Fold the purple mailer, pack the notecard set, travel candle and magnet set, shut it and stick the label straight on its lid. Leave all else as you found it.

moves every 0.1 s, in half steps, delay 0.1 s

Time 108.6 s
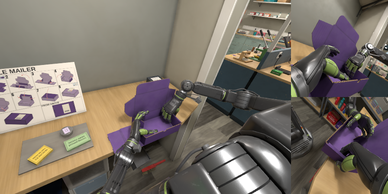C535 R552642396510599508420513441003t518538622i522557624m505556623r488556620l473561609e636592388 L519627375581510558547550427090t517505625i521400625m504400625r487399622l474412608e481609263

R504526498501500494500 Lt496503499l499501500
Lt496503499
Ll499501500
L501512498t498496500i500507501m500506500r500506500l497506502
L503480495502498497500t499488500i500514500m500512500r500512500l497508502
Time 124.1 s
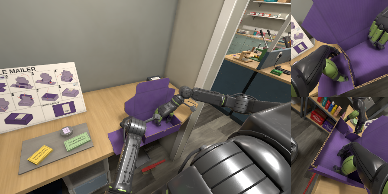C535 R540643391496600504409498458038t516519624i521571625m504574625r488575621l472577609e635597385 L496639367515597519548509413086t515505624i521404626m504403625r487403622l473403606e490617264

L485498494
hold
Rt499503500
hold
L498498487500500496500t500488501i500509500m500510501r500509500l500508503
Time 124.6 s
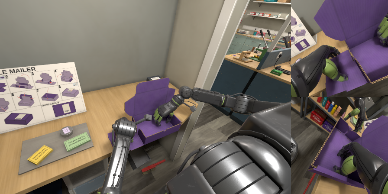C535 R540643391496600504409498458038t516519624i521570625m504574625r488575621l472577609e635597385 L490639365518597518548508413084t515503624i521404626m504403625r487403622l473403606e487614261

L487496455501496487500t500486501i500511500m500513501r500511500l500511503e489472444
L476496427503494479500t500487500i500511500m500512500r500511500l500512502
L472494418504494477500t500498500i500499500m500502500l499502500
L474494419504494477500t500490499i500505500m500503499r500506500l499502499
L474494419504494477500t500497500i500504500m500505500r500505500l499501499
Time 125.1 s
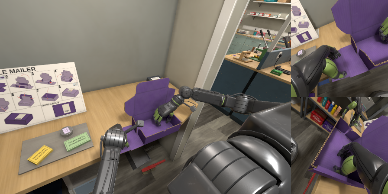C535 R540643391496600504409498458038t516519624i521570625m504574625r488575621l472577609e635597385 L486638351530593521552503415059t515489625i521415626m504416625r488415622l473417610e485606245

L474496422504494474500t500497500i500503500m500505500
L477502428505494473500t500499500i500501500m500501500e537478438
L479508441508496470500t501487498i500507499m500502499e542496453
L483516458511496469500t500498500i500501500m500501500e537508473
L489524468514496469500t500503500i500501500e533518487
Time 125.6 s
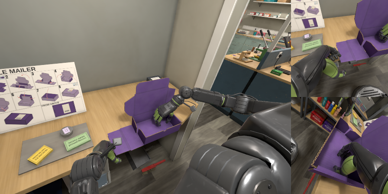C535 R540643391496600505409498458038t516519624i520570625m504574625r488575621l472577609e635597385 L480637332550582529556495417047t515482624i521420626m504420625r488420622l472418609e493598226

L492532474515498467500
L497544482514498469500
L504560498513500475500
L521568512510500483500
L544552531506500490500
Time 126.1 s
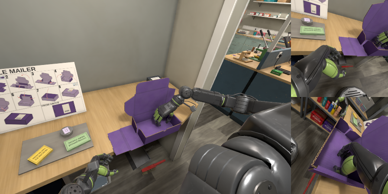C535 R540643391496600505409498458038t516519624i520570625m504574625r488575621l472577609e635597385 L479647326570560539555489417049t515485624i521421626m504421625r488420622l472418609e502606226

L553528536
L532510521
hold
L502498501
Rt499502500
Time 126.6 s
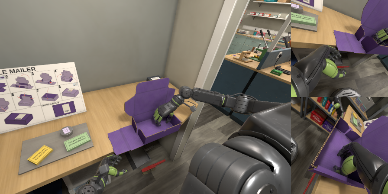C535 R540643391496600505409498458038t516519624i520570625m504574625r488575621l472577609e635597385 L487655331572556541555489417049t515485624i521421626m504421625r488420622l472418609e506612229

L501488503499500502500
L502460501498500503500
L502438504498502508500
L500442507504508516500
L498456511511516521500
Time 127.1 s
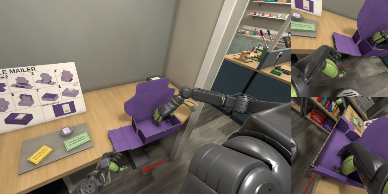C535 R540643391496600505409498458038t516519624i520570625m504574625r488575621l472577609e635597385 L487646331570559539554491416049t515485624i521421626m504421625r488420622l472418609e504609227

L496466514514520524500
L497470517515522525500
L498472520514522524500
L497472521514522524500
L498474522514524524500
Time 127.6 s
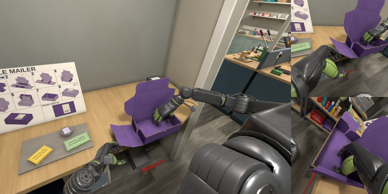C535 R540643391496600505409498458038t516519624i520570625m504574625r488575621l472577609e635597385 L486638335562570535537513408049t515485624i521422626m504421625r488420622l472418609e500608229

L500474523513524522500i501499500
L499474525512524523500
L501476526512526523500i501498499
L501476526510526522500
L504476525510526522500i500498500
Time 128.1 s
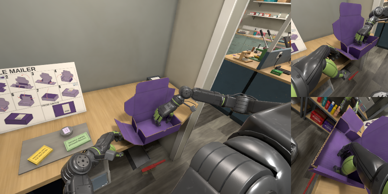C535 R540643391496600505409498458038t516519624i520570625m504574625r488575621l472577609e635597385 L486632341554578530510530405049t515485624i522421625m504421625r488420622l472418609e494608236

L504476528510526522500
L506476529508526521500
L508476530507528520500
L508478530507528520500
L508480533508528521500i499499500
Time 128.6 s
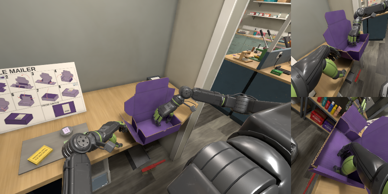C535 R540643391496600505409498458038t516519624i520570625m504574625r488575621l472577609e635597385 L486626348544586524479536409049t515485624i521420625m504421625r488420622l472418609e485607246

L511480532507528520500
L514480531505528519500
L514482531506530517500
L518484532506532517500i501497500
Rt499504500 L525486533506532517500i501495500
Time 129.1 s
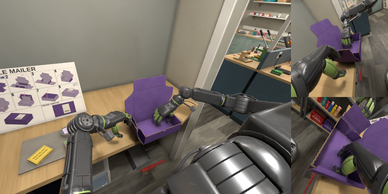C535 R539643391496600505409498458039t516518624i520570625m504574625r488575621l472577609e636597385 L488621356534592519449535421047t515485624i520424625m504423625r488420622l472418609e478604259

Rt499505500i501503501 L532492533505532515500m501497500
L533494531505532515500i501494500m501496500
L531492530505532515500m501495500
Rt499503500i500503500 L530498527508530510500i501497501
L531514526514524496500i500501500m500495501
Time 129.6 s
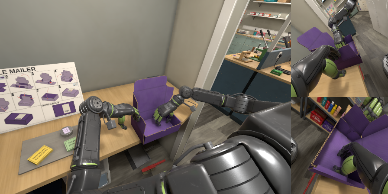C535 R540643391496600504409498458038t516519624i521571625m504574625r488575621l472577609e636597385 L495619364526595516424530442049t515485624i521418625m504423625r488420622l472418609e476603274

Rt499502500 L530522520513518489500i499502500m500493501
Rt499503500 L522516513i499501500
Rt499505500i501502501 Lm500493501
Rt499506500i500501501m500499500
hold
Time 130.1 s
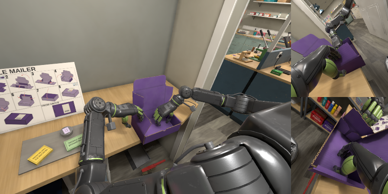C535 R540644391497600505409499458038t516519624i521571625m504574625r488575621l472577609e635597386 L499622367532593520420538453048t515485624i521422625m504421625r488420622l472418609e478606280

hold
Rt499505500 L506504501499500497500t500499500i500500501m500496501r500501500l500502500
Rt499504500i501502500m500501500 L509510505502502492500t500495500i500505500m500508500r500505500l500506500
Rt499503500i501503500 L511518509507504488500i500505500m500504500
Rt499502500 L512524512508504486500t500496500i500506500m500505500r500505500l500506500
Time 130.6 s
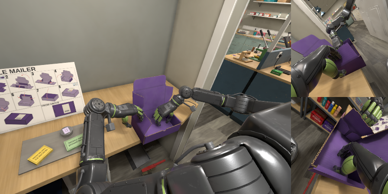C535 R540643391496600505409499458038t516519624i521571625m504573625r488575621l472577609e636597385 L499622368536591522421542455042t515483624i521427625m504425625r488423622l472422609e479607281

L512524512506502485500t500496500m500504500r500505500l500505500
L514526511505502487500m500503501r500505500l500504500
Rt499503500 L514526511503504490500t500496500
Rt499504500i500501501 L515528509502504492500t500498500i500499500m500499500
L515526509501504494500t500491498i500504499m500502499
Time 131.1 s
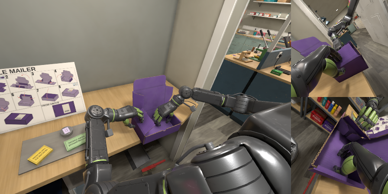C535 R540643391496600505409499458038t516519624i521571625m504574625r488575621l472577609e635597385 L502626370548584526425554461031t515477624i521432625m504431625r488430622l472428609e483611283

L512524507495506509500t501485497i500507499m500504499
L510522506488506523500t501488497i500505499m500503499
Rt499503500i500502500 L510522506484508530500t499506502i500496501m500498501
L513526505483508532500t499509502i500495501
Rt500502500 L513534505482504534500t498510502i500495501m500497502
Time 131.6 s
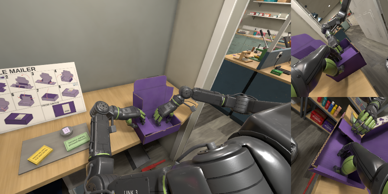C535 R540643391496600505409498458038t515519624i521571625m504574625r488575621l472577609e635597385 L504630371537591518416541464024t516471624i521433625m504432624r488430622l472428609e483610287

L511540504482500534500t499503500m500498502
L510538503482500534500m500500502
Rt500503500 L510524503486500531500t500498500
Rt500504500 L506514501491498520500m500501500r500504500l500503500
Rt500505500i500501500 Lt501494499i500504499m500503499r500505500l500505500
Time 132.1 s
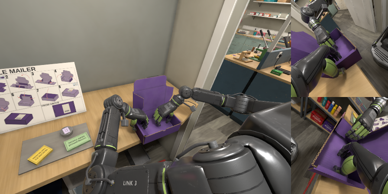C535 R540643391496600505409499458038t516519624i521571625m504574625r488575621l472577609e635597385 L505638372509599505408510461034t515477624i521428626m504429626r488430622l473428609e481607292

L500502500499500502500t501492498i500505499l500504500
Lt501491498i500505499m500503499
Lt501491498i500505499m500503499r500502499
L502502501499500502500r500502499
L506508501496500507500
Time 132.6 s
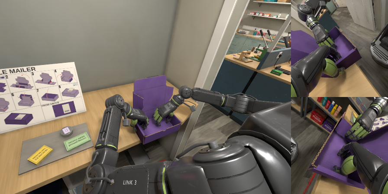C535 R540644391497600505409499458038t516519624i521572625m504574625r488575621l472577609e635597386 L505638372507600504408508461029t515474624i521430625m504431625r488435622l473433609e481607292

L509512501494500510500t500493499
L507508500495500509500t500494499i500502500
Lt500495499i500500501m500499500
L504504500t501496500i500499501
Lt501498500i500499500r500499500
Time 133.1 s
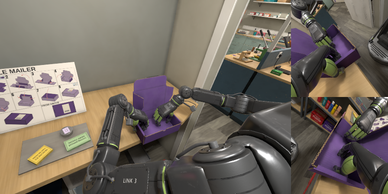C535 R540644391497600505409499458038t516519624i521572625m504574625r488575621l472577609e635597386 L505640372501600501408502461028t514474624i521431625m504432625r488436621l473433609e481607293

Lt501495499i500501499
L500502500t501484496i500507498m500503499r500501500
L498500499501500498500t502480494i499509498m500504499
L497498498504500489500t502479494i499510498m500505499l500501500
L497494498509500477500t502481494i500509498m500505499r500502500l500502500
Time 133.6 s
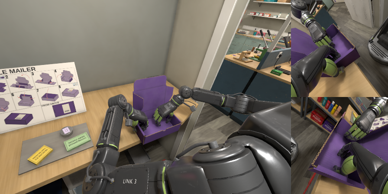C535 R540644391497600505409499458038t516519624i521572624m504574625r488575621l472577609e635597386 L505640371502600502408503461022t515471623i521434624m504434624r488436621l473433609e481607292

L497492498512500472500t502481494i500509498l500503500
L497492498513502470500t502481494i500509498m500504499r500502500l500504500
L497492498514502469500t502480494i500509498m500504499r500502500
L495490497512500468500t503480493i500511497m500505499r500502499l499502500
L495492497511500469500t503479492i499513496m500506498r500503499l499502500
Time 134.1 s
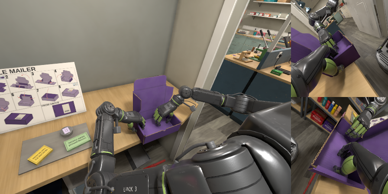C535 R540643391497600505409499458038t516519624i521571624m504574625r488575621l472577609e635597386 L503639371527595512412530463014t515465623i521436625m504437624r488438621l473437609e482609288

L497492498511500474500t503478491i499514495m500508497l499502500
L498492499507500483500t503478491i499514495l500502500
Lt504477491l501503499
Lt504476490m501504499r500501500l501504499
Lt504475489i500512496r500501500
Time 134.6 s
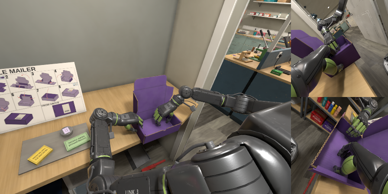C535 R540643391496600504409498458038t516519624i521571624m504574625r488575621l472577609e635597385 L502639370541589518418545465006t514463622i521441624m504442623r488441620l472439609e484612287

L503494502500500500500m500505499
L505498503497500510500t504475489m500505498r500502500
L508502502491500523500
L510506503487498530500
Rm500499500 L510508503486498531500t504473488i499514495m500506498r500502500e485482505
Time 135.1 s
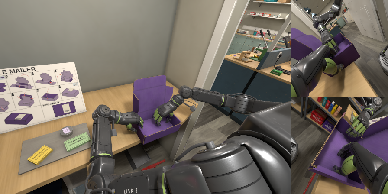C535 R540644391497600505409499458038t516519624i521572624m504574625r488575621l472577609e635597386 L502640370530594513413533464005t515462623i521442624m504443623r487443621l473441609e483610288

L511514504485500533500
L511518504484500535500m500507498r501503499
L512524503485500533500
Rt500504500m500501500 L510528503487500530500
L508528502490500517500t503473487m501505498l500499501
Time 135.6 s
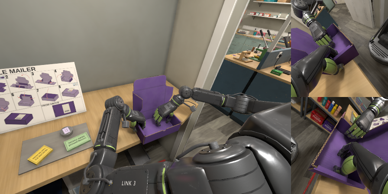C535 R540644391497600505409499458038t515519624i521572624m504573625r488575621l472577609e635597385 L503641371501600502408501461003t516461623i522443624m504444624r488444620l473442608e480606291

Rt500503500 L506528501493500508500
hold
hold
R503480499496498502500t501508500i500498501m500496500r500493500l500493500 L502526497l500501500
R504440500495496504500t501518497i500493499m500493499 L500526496
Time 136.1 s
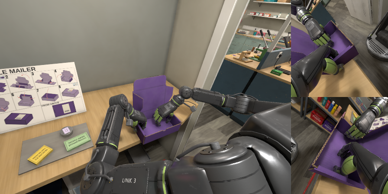C535 R540643390497600505409499458038t515520624i521572625m504574625r488575621l472577609e635597385 L503641371495600500408496460003t516462623i522443624m505444623r488445620l473441609e480605293

R503406502494494506500t502527492i500486497m500491498
R512404503493492508500t503529489i500483495m500490497 L500526496
R523436509495492504500t499495502i500502501m500500501 Ll499501500
R518476508497496501500t498480507i500509503
R506496506
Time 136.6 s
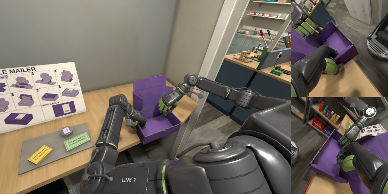C535 R543624391492600500412494453006t516542620i521561623m504564624r488568621l472570609e638591389 L503641371495600500408496461003t516461622i522442624m505443623r488444620l473442609e480605292

Lr500501500l500502500
hold
L500500500500500500500
hold
Li498515494m500506497r500502499l500499500
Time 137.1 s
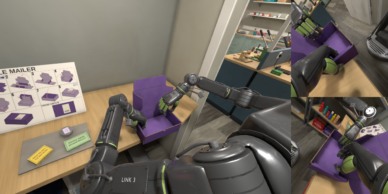C535 R543625392493600500412493453026t515526624i521567625m504567625r488568621l472570609e638591389 L502641371496600501408496461004t516461622i522442625m505443624r488444621l473444609e480605292

L502502497
hold
hold
R494502494 L501516494496500502500
R493502491 L503530490494500503500
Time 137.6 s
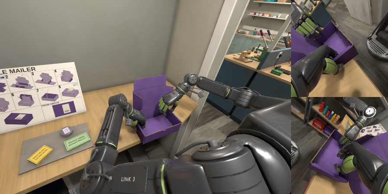C535 R543625392493600500412493453026t515526624i521567625m504567625r488568621l472570609e639590389 L502641371496600501408496461003t516461622i520442625m504443624r488444621l473443609e480605292

R521492508 L502530489
R554482530498498499500
R572492540495498497500
R567508535
R543512521
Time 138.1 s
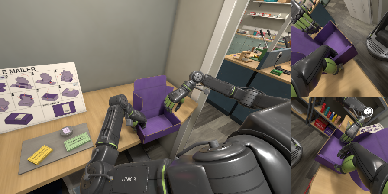C535 R554624397494600498412493452026t515526624i521567625m504567625r488568621l472570609e645590389 L503641371495600500408495461003t515461622i520442624m504443623r488444620l473443609e480605292

R515504506499500497500
R500500500
hold
hold
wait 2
R497498501
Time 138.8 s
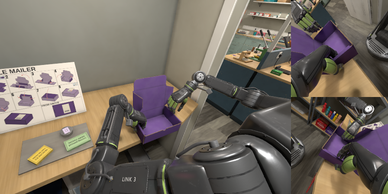C535 R557625399495600497412494452026t515526624i521567625m504567625r488568621l472570609e649590389 L503641371495600500408495461003t515461622i520442624m504443623r488444620l473443609e480605292

hold
hold
hold
R501510498
R502518501
R502522501
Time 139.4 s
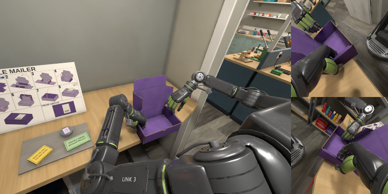C535 R557626399495600497412494452026t515526624i521567625m504567625r488568621l472570609e648590389 L503641371495600500408495461003t515460622i520442624m504443623r488444620l473443609e480605292

R500524500500502500500
R502530501
R503536502m499504503
R507534504m499504504
R509532505
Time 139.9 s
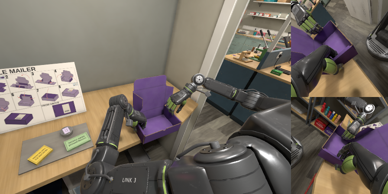C535 R556628398492600497412492453024t515526624i521568625m505563620r488568621l472570609e648592388 L503641371495600500408496461003t515460622i520442624m504443623r488444620l473443609e480605293

Rm499506506
Rm499507507
Rm499508508 L500526493
Rm499509508
R509528505t500493500i500507500m499519508r500507500l500507500
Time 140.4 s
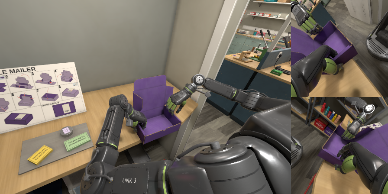C535 R556628398492600498412492453024t515526624i521568625m504562620r488568621l472570609e648592388 L503641371495600500408496461003t515460622i520442624m504443623r488444620l473443609e480605292

R509510505t500488500i500512500m499524509r500512500l501509500
R507488504m499527508l501508500
R508464502499506497500m499530506l500505500 L500516493
R512448503500514500500m500515501l499504500 L497506494
R521454503500524500500m501494498e539478505 L490504506
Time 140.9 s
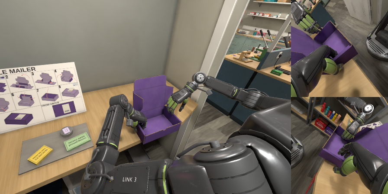C535 R557625399494600497411493454054t515515624i521579625m503588629r488579621l473579609e649590389 L503641371495600500408495461003t515460622i520442624m504443623r488444620l473443609e480605292

R528472500499532502500m501488497 L481504517497498501500
R531484499498536503500m500489497 L477506523497496501500
R530484501500536504500 L476506525
R527486502501536503500 L476506525
R527486502499536502500 L475506527499498502500
